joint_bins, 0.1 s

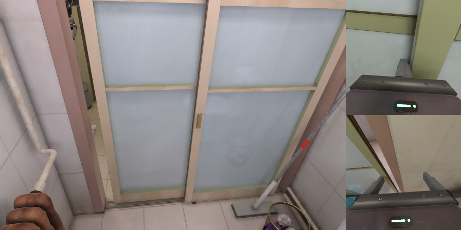R joints 110 108 -99 130 -48 -17 -75, 495 -400 1196, 82 0 -57, 0 -100 0, 109. L joints 112 71 -119 71 4 -4 -81, 745 555 1343, 100 9 0, 9 -100 0, 0. Torso joints 830. Camera 1818 21 1556, -82 13 -56, 13 99 4

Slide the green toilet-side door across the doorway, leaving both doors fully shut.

128 128 128 128 128 128 128 253 128 128 129 133 128 123 128 12 128
